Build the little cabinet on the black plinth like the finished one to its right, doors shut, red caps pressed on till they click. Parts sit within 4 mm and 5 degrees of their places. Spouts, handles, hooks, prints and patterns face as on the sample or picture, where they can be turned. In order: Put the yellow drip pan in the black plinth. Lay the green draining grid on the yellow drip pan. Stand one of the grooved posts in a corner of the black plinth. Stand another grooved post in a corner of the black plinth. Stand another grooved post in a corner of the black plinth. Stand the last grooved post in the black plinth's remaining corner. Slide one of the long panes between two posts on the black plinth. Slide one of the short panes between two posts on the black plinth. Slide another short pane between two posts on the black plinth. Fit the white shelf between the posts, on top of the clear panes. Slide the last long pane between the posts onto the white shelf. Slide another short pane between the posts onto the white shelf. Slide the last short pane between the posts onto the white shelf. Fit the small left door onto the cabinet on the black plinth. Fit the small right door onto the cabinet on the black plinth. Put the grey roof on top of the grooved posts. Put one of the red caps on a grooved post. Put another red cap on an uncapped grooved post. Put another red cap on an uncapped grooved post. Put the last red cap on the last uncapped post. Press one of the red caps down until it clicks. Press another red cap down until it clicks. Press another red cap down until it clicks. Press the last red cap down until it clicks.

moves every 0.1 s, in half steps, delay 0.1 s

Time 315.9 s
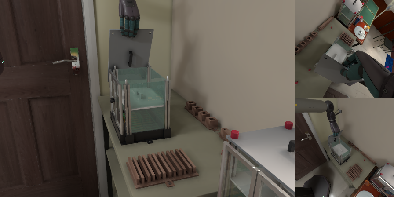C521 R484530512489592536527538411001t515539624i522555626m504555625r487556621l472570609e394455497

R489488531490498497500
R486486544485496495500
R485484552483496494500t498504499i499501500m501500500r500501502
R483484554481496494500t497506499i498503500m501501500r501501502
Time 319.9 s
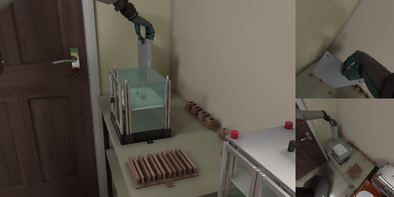C521 R495547581508600504586491551002t513541624i519558626m505557625r487556621l473570609e404474506

B485506500
R496494496500498500500 B473510500
B468512500
B475510500
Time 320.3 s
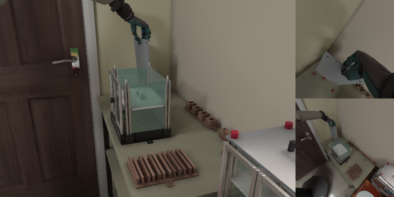C521 R488547582508600504586491551002t513541624i519559626m505557625r487556621l473570609e398474506

hold
hold
Rt499501499m498498499
Rt499502499m498497499
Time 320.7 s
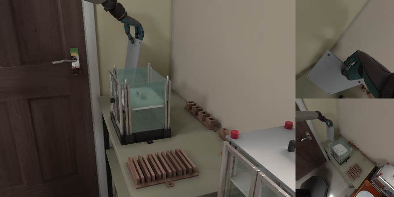C521 R483547582507600504585491551002t514541624i519559626m505557626r487556621l473570609e392475507

Rm498496499
Rt500506498m499495499
Rt501508498m500495499
Rt501510497m502495498
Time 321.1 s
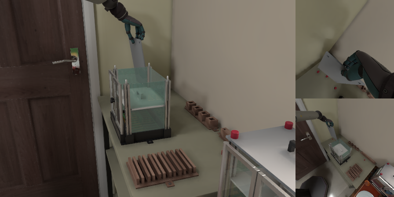C521 R483547582508600504585491551002t513539624i519558626m502555626r487556621l473570609e392474507

hold
hold
Rt500502499m501500498
Rt500503499m500501498
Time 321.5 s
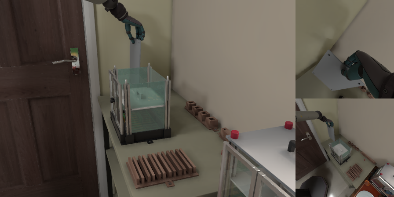C521 R483547582508600504585491551002t514540624i519559626m504555626r487556621l473570609e392474507

Rt500504499
Rt500507498
R498504496t501508497m499497499e502512502
R498518496t502509497m500496500e502528502
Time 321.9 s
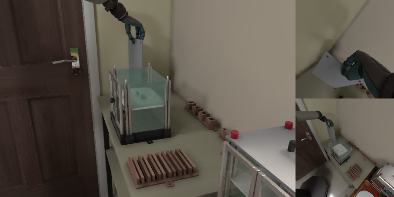C521 R483547582508600504585491551003t514540624i519559626m504558625r487557621l473570609e392474507

R498538496e502546502
R498554496e502560502
R498558498e502564502
R498552496t500501500m500498499e502562502
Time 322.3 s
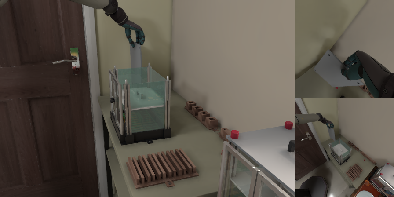C521 R483554582508600504585491551002t515541624i519559626m504556626r487556621l473570609e392479507

R498536496e502548502
Rm501497498
Rt500505498
Rt500507497m501497497
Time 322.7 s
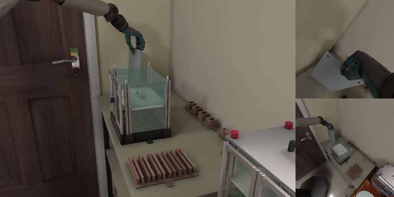C521 R483560582508600504585491551003t514539625i519558626m504556625r487556621l473570609e392487507

Rt501509496m500497498
hold
hold
R496500496500496500500
